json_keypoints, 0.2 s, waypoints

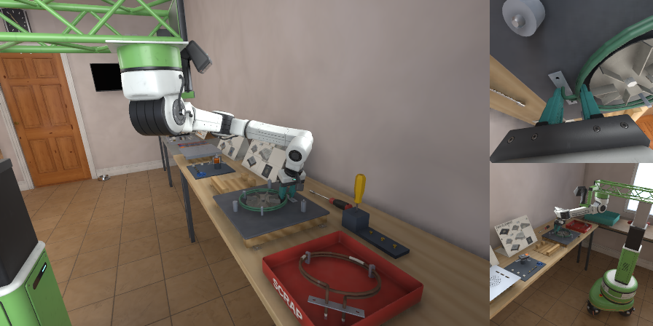R 776 99 68, 6 42 -91, -99 13 0, 33. Base. Camera 281 -658 479, 37 88 -29, 91 -40 -5
{"arm": {"points": [768.8, 48.6, 176.9, 802.2, 95.7, 68.4, 749.3, 102.5, 68.2]}, "base": [0.0, 0.0, 0.000]}

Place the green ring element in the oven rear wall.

{"arm": {"points": [769.8, 47.6, 175.9, 786.9, 97.0, 67.3, 765.7, 99.7, 67.3]}}
